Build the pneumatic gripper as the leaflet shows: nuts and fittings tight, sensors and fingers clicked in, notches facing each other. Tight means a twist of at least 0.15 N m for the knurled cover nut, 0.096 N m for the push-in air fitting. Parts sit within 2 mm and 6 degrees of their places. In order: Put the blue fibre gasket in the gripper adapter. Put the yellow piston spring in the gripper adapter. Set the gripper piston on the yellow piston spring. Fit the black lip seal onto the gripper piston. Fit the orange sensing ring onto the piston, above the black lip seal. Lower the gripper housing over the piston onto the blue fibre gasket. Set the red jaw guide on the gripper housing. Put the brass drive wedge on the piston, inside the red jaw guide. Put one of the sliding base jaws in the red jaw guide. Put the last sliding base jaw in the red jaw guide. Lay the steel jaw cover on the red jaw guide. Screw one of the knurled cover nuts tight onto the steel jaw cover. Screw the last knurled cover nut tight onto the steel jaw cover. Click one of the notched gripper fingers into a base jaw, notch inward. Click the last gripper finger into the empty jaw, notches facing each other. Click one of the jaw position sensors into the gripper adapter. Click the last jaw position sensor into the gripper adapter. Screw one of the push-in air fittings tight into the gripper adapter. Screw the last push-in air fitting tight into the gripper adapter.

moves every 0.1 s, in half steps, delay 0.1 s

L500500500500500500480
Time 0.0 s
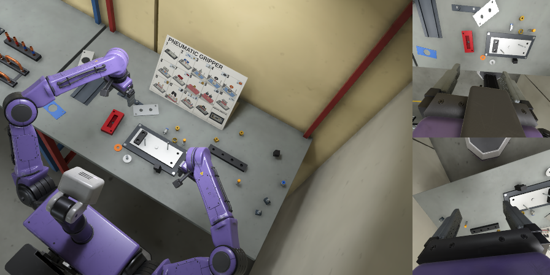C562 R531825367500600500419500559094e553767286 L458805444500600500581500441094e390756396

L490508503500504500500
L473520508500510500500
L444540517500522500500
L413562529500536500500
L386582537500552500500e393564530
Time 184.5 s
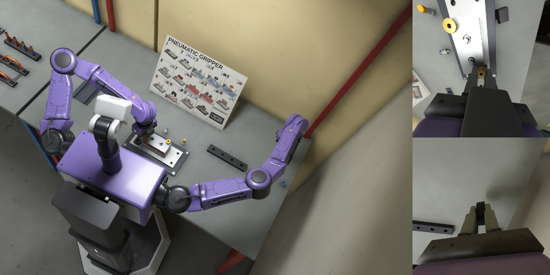C562 R636863428500600500599500483019e589800359 L481856427499600500419500441019e408778461

L502500498498670498500
L502500498498670498500e497580527
L500500498498672500500
L500500498500672500500e504578518
L500500498500672498500
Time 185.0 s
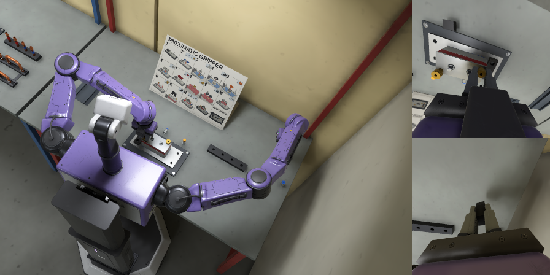C562 R636863428500600500599500483019e589800359 L482856427500600500412500547018e408793466

L500500498500670498500e504580512
L500500498498670498500
L500500498498670500500e507580507
L500500498498672500500
L500500498500672500500
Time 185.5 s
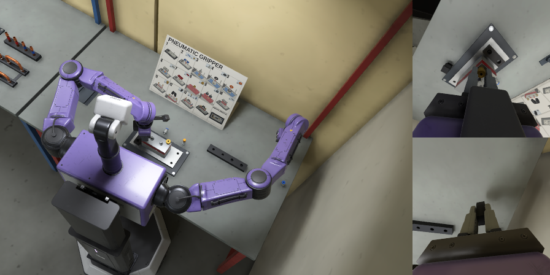C562 R636863428500600500599500483019e589800359 L482856427500600500504500600018e409807468

L500500498500664498500e508574497
L500500500498622498500
hold
L500500500
L500500500500512500500
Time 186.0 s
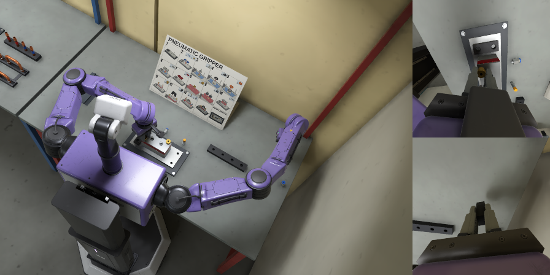C562 R636863428500600500599500483019e589800359 L482856427500600500578500563018e410819468

L500500500500504500500
hold
L500500500500492500510
L500500500500450500500e496478502
L500500500500402500500e494460503
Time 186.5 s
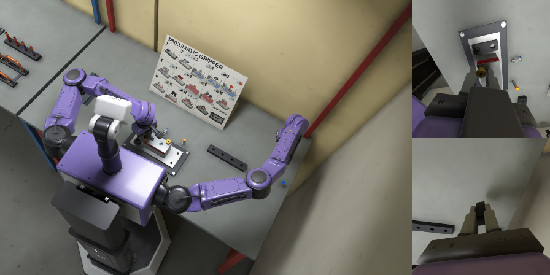C562 R636863428500600500599500483019e589800359 L482856427500600500578500562028e410819468

L498500500500360500500
L498500500500340500500e490432501
L498500500500334500500
L500498500500332500500e492430497
L500498500500330500500
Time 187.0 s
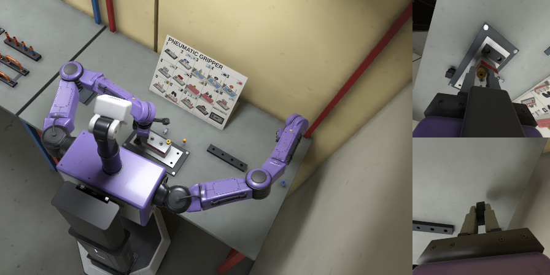C562 R636863428500600500599500483019e589800359 L481856427500600500499500600028e409809468

L500498500500328500500e495428491
L500500500500328500500
L500500500500328500500e498428484
L500500500500330500500
L500498500500330500500e497426478
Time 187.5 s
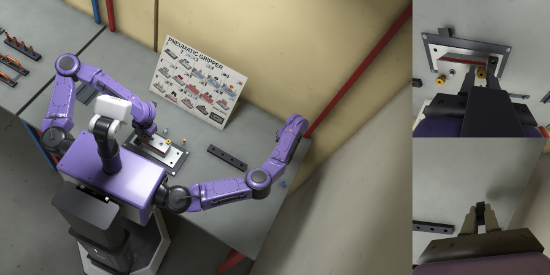C562 R636863428500600500599500483019e589800359 L482856427500600500410500543028e408795467

L500498500500330500500
L498498500500330500500e500428472
L498498500500328500500
L498498500500328500500e503428463
L500500500500328500500
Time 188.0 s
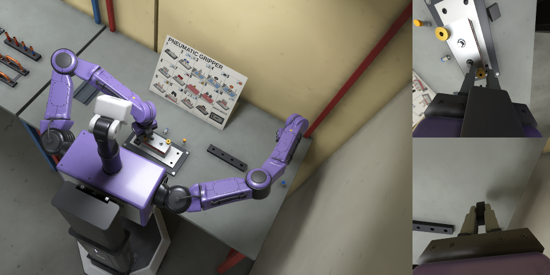C562 R636863428500600500599500483019e589800359 L481856427500600500422500437028e408781462

L500500500500330500500e508428455
L500500500500330500500
L500498500500330500500e511428444
L500498500500330500500
L500498500500328500500e517430431
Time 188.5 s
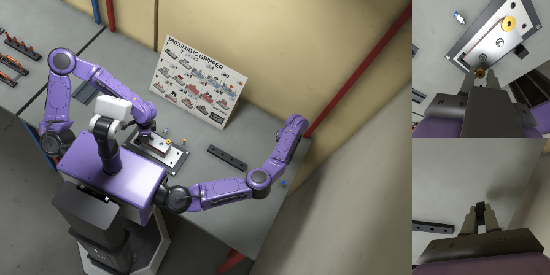C562 R636863428500600500599500483019e589800359 L481856427500600500523500403028e410766453

L500500500500328500500
L500500502500328500500e522434419
L500500502500330500500
L500498502500330500500e527442410
L498498502500330500500
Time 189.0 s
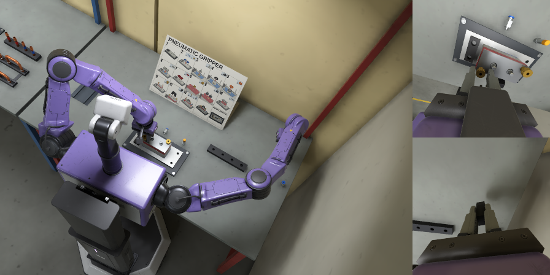C562 R636863428500600500599500483019e589800359 L482856427499600499598500478028e414753438

L500498502502346500500e529458412
L500500502502428500500
L500500500500526500471
L500500500500606498500e476530566
L498500502500648498500
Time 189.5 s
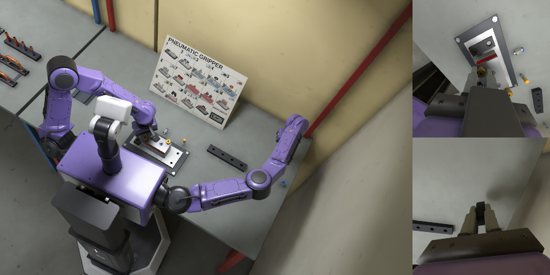C562 R637863427500600500599500483019e589800359 L482856427499600500594501534020e418746426

L500500502500666498500e466556599
L500500502500670498500
L500500502500672500500e472572592
L502500502500670500500
L502500502498670500500e478578579
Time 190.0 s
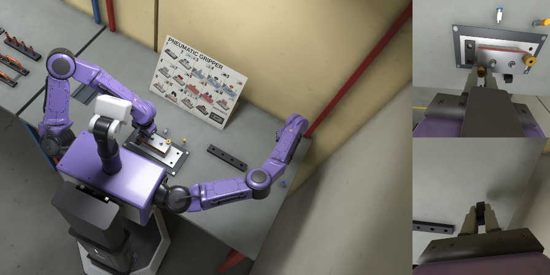C562 R636863428500600500599500483019e589800359 L481856427500600500575501434019e413756442

L502500500498670498500
L502500500498670498500e482582567
L504500499498670498500
L504500499498670498500e489582554
L504500498498670498500e492580547
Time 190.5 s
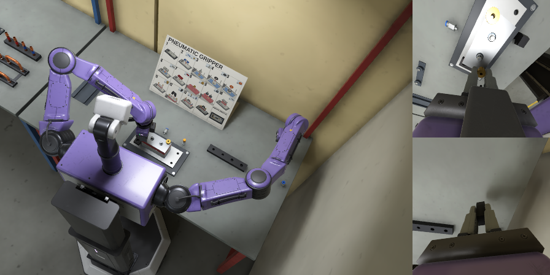C562 R636863428500600500599500483019e589800359 L481856427499600500473500404019e409770455

L504500498500672498500e493582543
L504500498500672498500
L501500496500672500500e498578533
L501500496498670500500
L501500496498670500500e501582526
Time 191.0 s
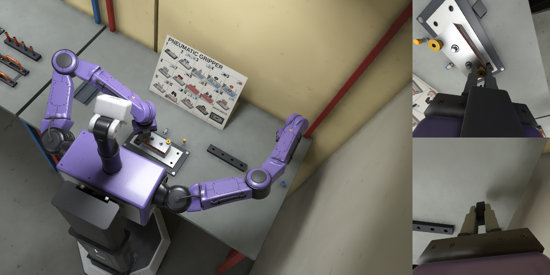C562 R636863428500600500599500483019e589800359 L481856428500600501402500482019e408784463

L501500496498670500500
L499500496498672498500e502580518
L499500496498672498500e500582516
L499500496498672498500
L498500496498672500500e503578510
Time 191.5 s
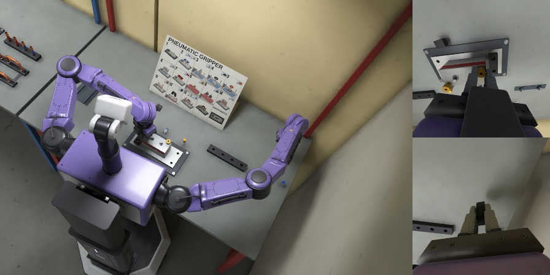C562 R637863428500600500599500483019e589800359 L482856428500600500441499581019e408799467

L498500496498670500500
L498500498498670500500e506578503
L498500498498670500500
L498500498498664500500e510578497
L498500500498622500500
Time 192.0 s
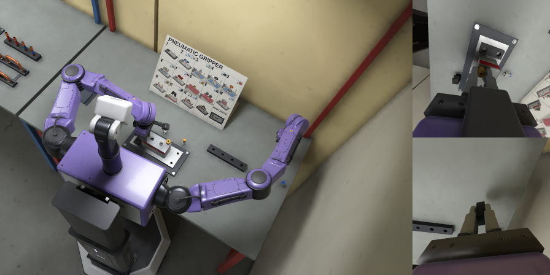C562 R637863427500600500599500483019e589801359 L482856427500600500547500588019e410813468

L498500500
L498500500500532500500
hold
hold
hold
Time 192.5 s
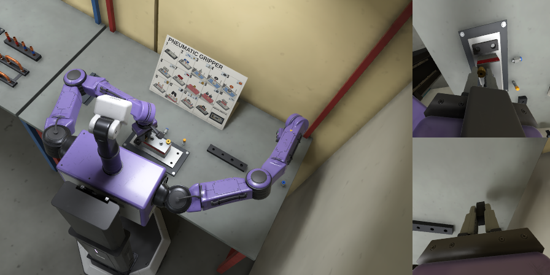C562 R636863428500600500599500483019e589800359 L482856427500600500579500561019e411820468

L498500500500450500510
L498500500500400500509e489456505
L498500500500358500500
L498500500500338500500e490428501
L498500500500330500500
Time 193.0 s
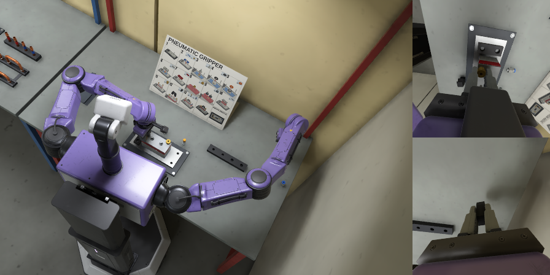C562 R636863428500600500599500483019e589800359 L482856427500600500543500590020e410815468

L498498500500328500500e490428497
L500498500500328500500
L500498500500330500500e495426491
L500500500500330500500
L500500500500330500500e498426484
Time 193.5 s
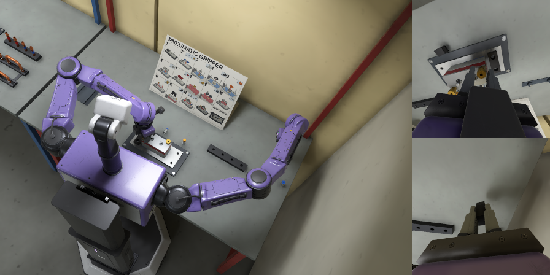C562 R636863428500600500599500483019e589800359 L482857427500600500437500578028e408801468

L500500500500330500500e498428482
L498498500500328500500
L498498500500328500500e499428476
L500498502500328500500
L500500500500330500500e502430469
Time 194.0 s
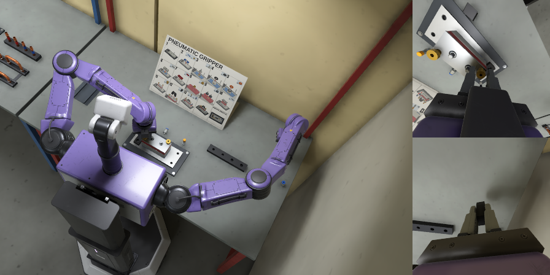C562 R636863428500600500599500483019e589800359 L481857427500600500403500477028e408787464

L500500500500330500500
L500500500498330500500e505428461
L500498500500328500500e506426455
L500498502500328500500
L500498502500328500500e511426444
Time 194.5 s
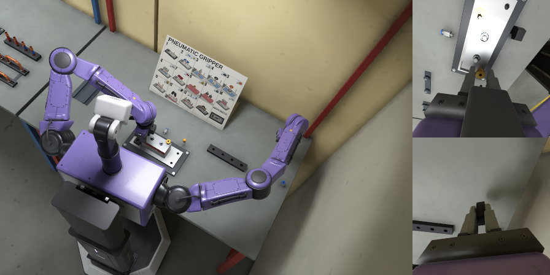C562 R636863428500600500599500483019e589800359 L482857427500600500478500402028e409773457

L500498500500330500500
L500498500500330500500e516428433
L498500500500330500500
L498500500500330500500e522434419
L500500500500328500500
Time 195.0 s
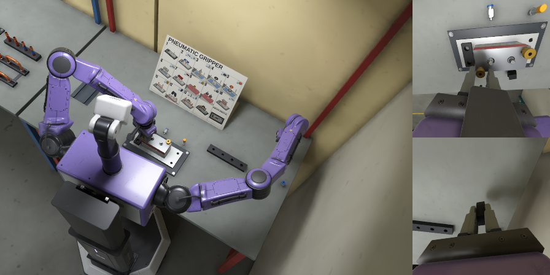C562 R636863428500600500599500483019e589800359 L481857427499600500578500438028e412758445

L500500502500328500500e528442408
L500498502500328500500
L500498502502346500500e527458414
L500498502502430500500
L500500500500526500472
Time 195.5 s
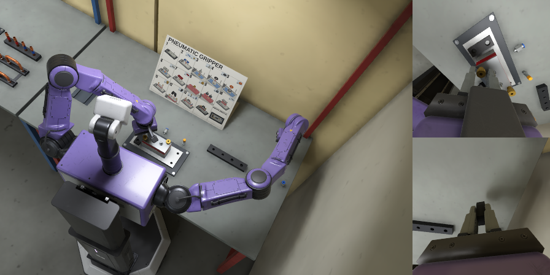C562 R636863428500600500599500483019e589800359 L482856427500600500591501541028e418747428

L500500500500608498500e476530568
L498500502500648498500
L500500502500664498500e468558597
L500500502500670500500
L500500502500670500500e472572592
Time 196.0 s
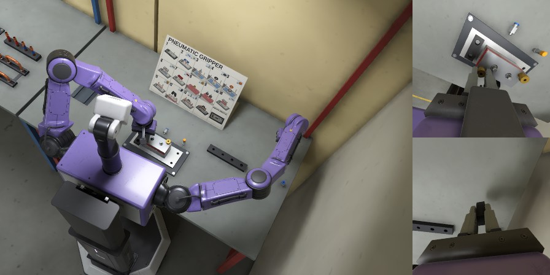C562 R636863428500600500599500483019e589800359 L481856427500600500596500473019e415751436

L502500502500670500500
L502500500498670498500e478580579
L502500500498670498500
L502500500498670498500e482582565
L502500500500672498500
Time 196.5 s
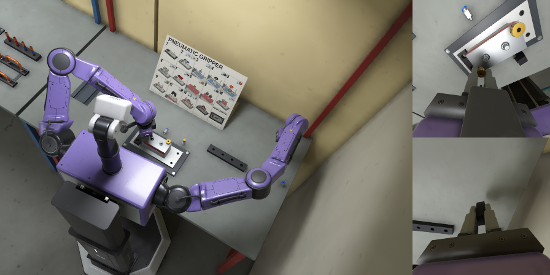C562 R636863428500600500599500483019e589800359 L481856427499600500518500402018e410765451

L502500500500672498500e490584552
L502500498500672500500
L502500498500670500500e495582543
L502500498498670500500
L502500498498670500500e496584535
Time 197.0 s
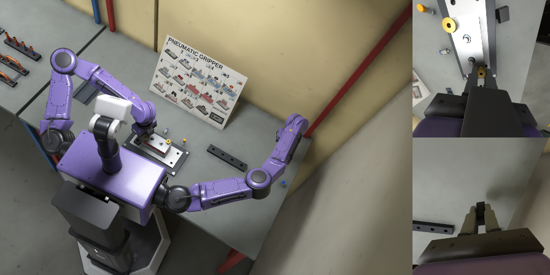C562 R636863428500600500599500483019e589800359 L481856428500600501419500441018e408779461

L501500496498670500500
L501500496498672500500e501578524
L501500496498672498500
L499502496498672498500e500582518
L499502496498670498500
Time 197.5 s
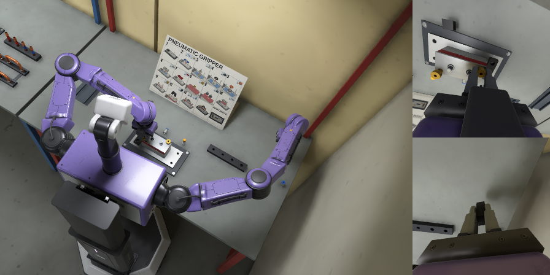C562 R636863428500600500599500483019e589800359 L482857428500600500412499547018e408793466

L499500496498670500500e505578511
L498500496498672500500
L498500498498672500500e509580505
L498500498498672500500
L498500498498672500500e510582499
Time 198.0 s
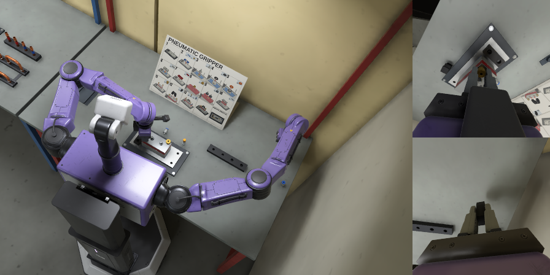C562 R637863428500600500599500483019e589800359 L482857427500600500504500600018e409807468

L498502498498662500500
L498500500498620500500
L498500500498572500500
hold
hold
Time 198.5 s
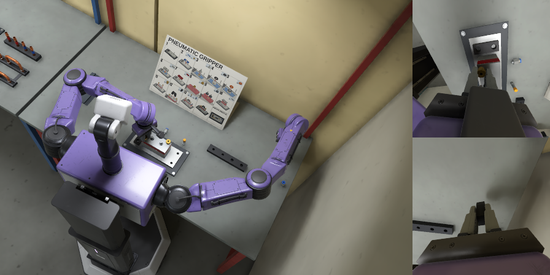C562 R636863427500600500599500483019e589800359 L482857427500600500577500563018e410819468

L498500500500504500500
hold
L498500500500492500510
L498500500500450500500
L498500500500402500500e494460503
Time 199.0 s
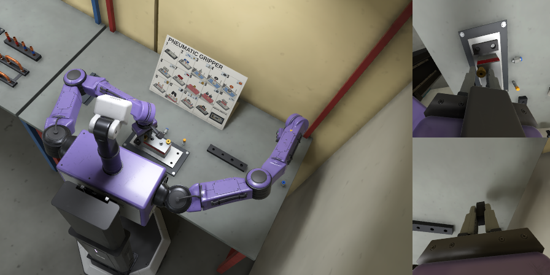C562 R636863428500600500599500483019e589800359 L482857427500600500578500562028e410820468

L500502500500360500500
L500500500500340500500e488436504
L500500500500332500500
L500498500500330500500e492428497
L500498500500330500500
